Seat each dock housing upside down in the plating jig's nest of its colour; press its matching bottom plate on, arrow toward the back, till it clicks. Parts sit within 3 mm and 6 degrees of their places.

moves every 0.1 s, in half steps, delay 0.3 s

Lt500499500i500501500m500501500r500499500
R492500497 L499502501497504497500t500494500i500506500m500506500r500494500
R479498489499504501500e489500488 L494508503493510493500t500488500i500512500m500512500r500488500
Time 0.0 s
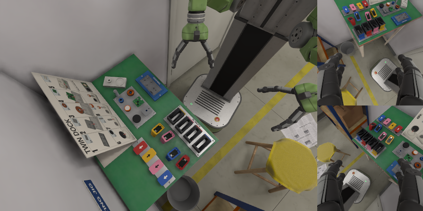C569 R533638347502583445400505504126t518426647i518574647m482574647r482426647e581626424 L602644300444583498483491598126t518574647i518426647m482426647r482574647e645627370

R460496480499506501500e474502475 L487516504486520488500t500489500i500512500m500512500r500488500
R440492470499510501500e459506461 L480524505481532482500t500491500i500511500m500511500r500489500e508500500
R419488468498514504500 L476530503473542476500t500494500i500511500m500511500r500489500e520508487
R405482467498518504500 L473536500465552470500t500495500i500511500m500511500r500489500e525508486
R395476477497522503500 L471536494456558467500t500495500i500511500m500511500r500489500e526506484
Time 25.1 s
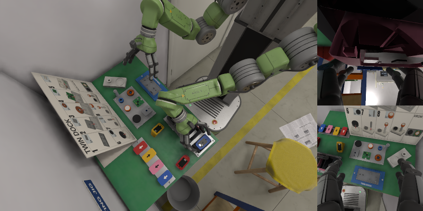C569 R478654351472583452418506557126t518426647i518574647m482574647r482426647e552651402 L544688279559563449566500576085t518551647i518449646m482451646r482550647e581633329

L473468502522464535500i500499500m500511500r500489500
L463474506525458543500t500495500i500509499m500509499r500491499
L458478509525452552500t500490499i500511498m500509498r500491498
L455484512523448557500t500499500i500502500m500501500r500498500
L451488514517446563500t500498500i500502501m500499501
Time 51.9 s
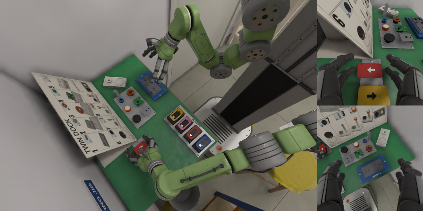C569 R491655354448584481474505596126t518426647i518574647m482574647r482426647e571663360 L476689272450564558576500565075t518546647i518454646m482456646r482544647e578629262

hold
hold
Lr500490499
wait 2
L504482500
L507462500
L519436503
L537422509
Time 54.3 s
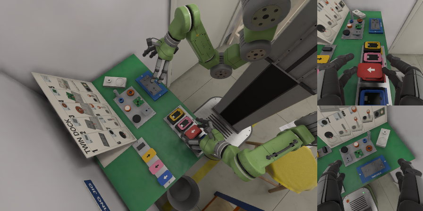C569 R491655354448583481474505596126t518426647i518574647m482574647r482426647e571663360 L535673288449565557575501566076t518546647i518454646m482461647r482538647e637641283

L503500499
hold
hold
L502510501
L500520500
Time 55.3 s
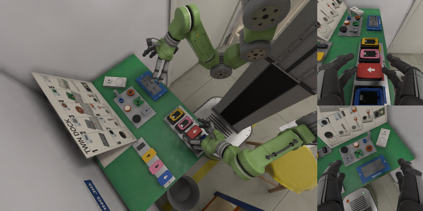C569 R491655354448583481474505596126t518426647i518574647m482574647r482426647e571663360 L537678288450565558575500566076t518546647i518454646m482461647r482538647e638642284

hold
L502500501
hold
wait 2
Lm500487500r500513500
hold
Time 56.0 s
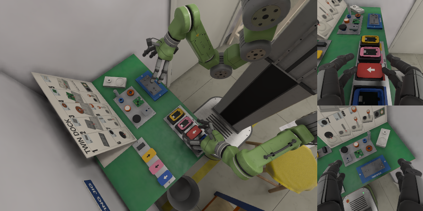C569 R491655354448583481474505596126t518426647i518574647m482574647r482426647e571663360 L537680288450565557575500566076t518546647i518454646m482461647r482538647e639643284

Lm500487500r500513500
Lm500493499r500507499
Lm500499499r500501499
Lm500502499
hold
Lm500502500r500499500
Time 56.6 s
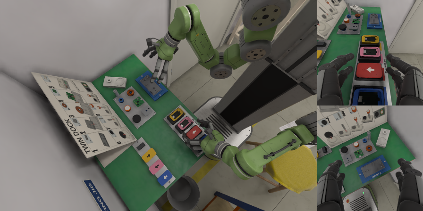C569 R491655354448583481474505596126t518426647i518574647m482574647r482426647e571663360 L537680288450565557575500566075t518546647i518454646m482448647r482551647e639643284

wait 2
L502484501t500496500i500506500m500505500r500494500
L503472499t500491500i500512500m500510500r500489500
L504476498t500490500i500512500m500511500r500488500
L504486498t500489500i500512500m500512500r500488500
L505494496t500488500i500512500m500512500r500488500
L505500496t500488500i500511500m500512500r500488500
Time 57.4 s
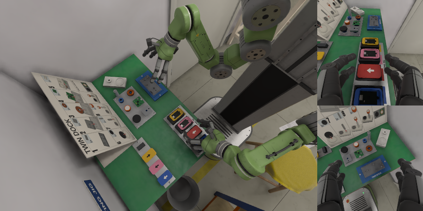C569 R491655354448583481474505596126t518426647i518574647m482574647r482426647e571663360 L537677288449565557575500566062t518540647i518461646m482457647r482543647e639642284

L504506498t500495500i500505500m500512500r500489500
L503512499t500496500i500504500m500506500r500495500
L502514501t500499500i500500501m500502500r500499500
L502514501t500494498i500507498m500505498r500495498
L503516499t500490497i500513496m500512496r500487496
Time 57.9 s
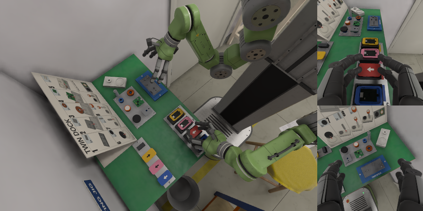C569 R491655354448583481474505596126t518426647i518574647m482574647r482426647e571663360 L538677287450564557575500566034t518525647i518475646m482474647r482526647e639642284

L503522499t500488496i500516494m500515495r500484495
L503524499t500493498i500511497m500514496r500486496
L504526500t500508503i500490504m500497503r500503503
Lm500493504r500507504
Lm500490505r500510505
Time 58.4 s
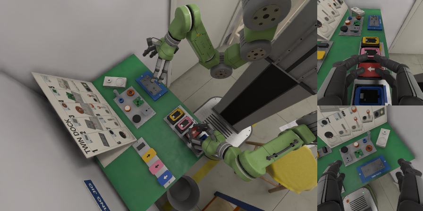C569 R491655354448583481474505596126t518426647i518574647m482574647r482426647e571663360 L537678287449564557575501566009t518514643i518489642m482482644r482518644e639643284

L503524502i500495501m500488505r500512505
Lm500486505r500513505
L502520501t500502500i500498500m500483505r500516506
L499500494t500507500i500493500m500475505r500524505
L489480484498502496500t500512500i500488500m500466503r500534504
L471478460494500494500t500516500i500484500m500462499r500538499
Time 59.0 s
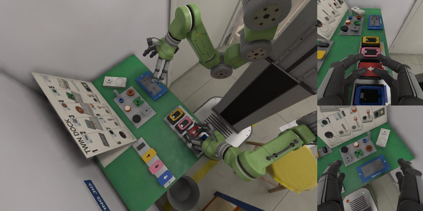C569 R492655354448583481474505596126t518426647i518574647m482574647r482426647e571663360 L537678287448564557575501566030t518523647i518477647m482485644r482516644e639643284

L455486437491500492500t500517499i500483499m500480497r500521497
L447500423489500491500m500497498r500503498
L441506414487500491500t500506500m500507500r500493500
L440508412486500489500i500497500m500507500
L439508410486500489500
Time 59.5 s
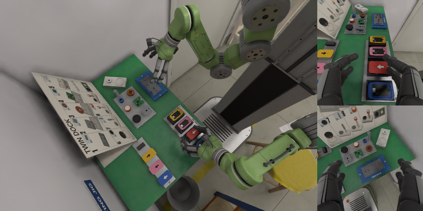C569 R491655354448583481474506596126t518426647i518574647m482574647r482426647e571663360 L532676279452568555575500566063t518540647i518461647m482446647r482553647e630641280

L440510412483500489500m500502500r500498500
L441512414485500490500
L447512423487498491500
L456510436488498492500
L472510455491498496500
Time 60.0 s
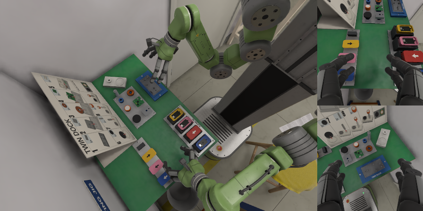C569 R491655354448583481474505596126t518426647i518574647m482574647r482426647e571663360 L516678255460579547576499565076t518546647i518454646m482453646r482547647e607634265

L484510473
L495508490497500501500
L499500497
hold
hold
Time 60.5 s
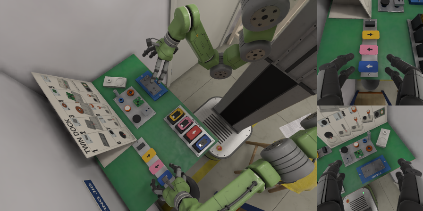C569 R491655354448584481474505596126t518426647i518574647m482574647r482426647e571663360 L505682240465584541576500565076t518546647i518454646m482454647r482546647e593628255

L501512503
L498524503
L496530507
L496528507500498500500
L498524506
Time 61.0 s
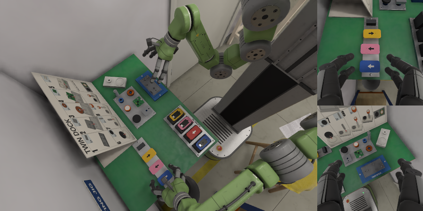C569 R491655354448583481474505596126t518426647i518574647m482574647r482426647e571663360 L505684240465585541576500565076t518546647i518454646m482454647r482546647e592628255

L500516504
hold
hold
hold
hold
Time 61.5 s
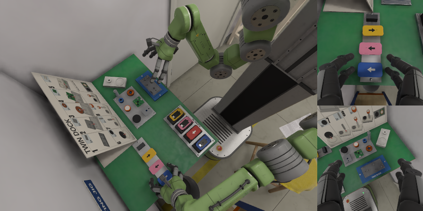C569 R491655354448583481474505596126t518426647i518574647m482574647r482426647e571663360 L504690241465585540576500565076t518546647i518454646m482454647r482546647e591630256

Lm500512500r500488500
hold
Lm500511500r500488500
Lm500510500r500489500
Lm500511500r500488499
Lm500511499
hold
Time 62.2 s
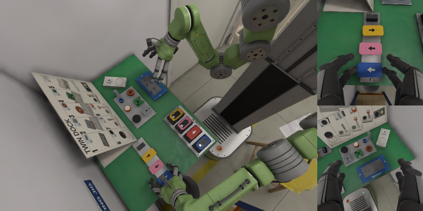C569 R491655354448584481474505596126t518426647i518574647m482574647r482426647e571663360 L503690241465585540576500566076t518546647i518454646m482461647r482538647e591630256

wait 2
L502482501
L507460504
L521438516
L539428532e536500526
L562440552
L580462568
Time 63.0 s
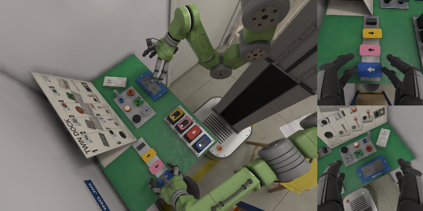C569 R491655354448584481474505596126t518426647i518574647m482574647r482426647e571663360 L504685242465585540575500566076t518546647i518454646m482462647r482538648e592629256

L589484576
L589496576
L590502577501502498500e587530554
L589502576e585538553
L585504571
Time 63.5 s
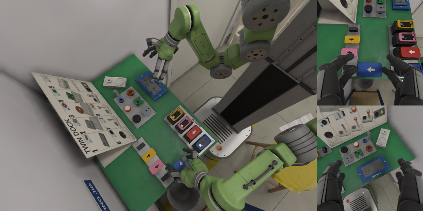C569 R491655354448583481474505596126t518426647i518574647m482574647r482426647e571663360 L522674257464585539575501566076t518546647i518454646m482462647r482538648e609632268

L574504562
L554506545
L534508529
L515506514
L505504503
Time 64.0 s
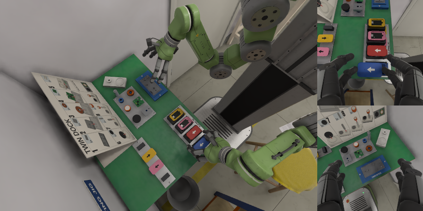C569 R491655354448584481474505596126t518426647i518574647m482574647r482426647e571663360 L543674275464585539575501566076t518546647i518454646m482462647r482538648e632639281

hold
hold
hold
L502512501
L502526501
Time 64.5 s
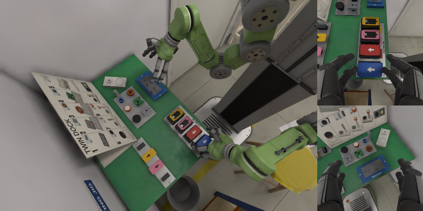C569 R491655354448584481474505596126t518426647i518574647m482574647r482426647e571663360 L546676277465585540576500566076t518546647i518454646m482462647r482538648e637639283

L502528501
L503520499
hold
L502502501
hold
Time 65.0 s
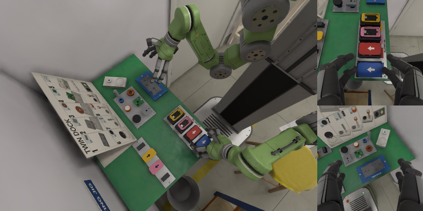C569 R491655354448583481474505596126t518426647i518574647m482574647r482426647e571663360 L546680278465585540576500565076t518546647i518454646m482462647r482538648e637641284

hold
Lm500490500r500510500
Lm500487500r500513500
Lm500487500r500513500
Lm500491499r500510499
Lm500498499r500502499
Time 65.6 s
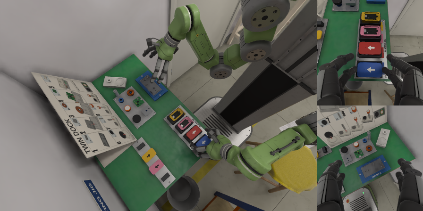C569 R491655354448583481474505596126t518426647i518574647m482574647r482426647e571663360 L546681278465585540576500565076t518546647i518454646m482458647r482540648e637641284

Lm500502499r500499499
hold
Lm500502500
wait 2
L503484499t500497500i500506500m500506500r500494500
L503472499t500491500i500511500m500511500r500489500
L503476499t500491500i500512500m500512500r500488500
